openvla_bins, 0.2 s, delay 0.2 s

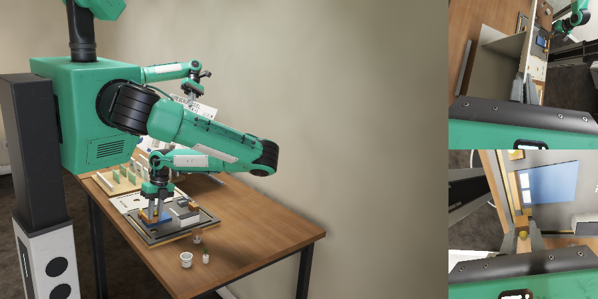R -250 237 1334, -15 97 17, 77 1 64, 21. L -154 -210 1748, -1 90 -43, -69 -32 -65, 3. Base. Camera 757, 3 -94 -33

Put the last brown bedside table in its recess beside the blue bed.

128 128 128 128 128 128 0 128 128 128 128 128 128 2 128 128 128
